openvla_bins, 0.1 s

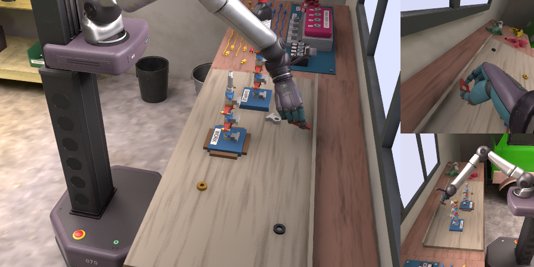R 305 -34 1337, 38 75 54, -2 59 -81, 10, tips 15 29 124, 15 63 125, 7 45 63, -10 42 56, -22 41 51. Base. Camera 864, 0 -81 -59

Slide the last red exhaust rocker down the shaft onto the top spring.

125 126 125 128 115 118 0 128 128 128 128 128 128 128 128 128 128 128 128 128 128 128 128 128 128
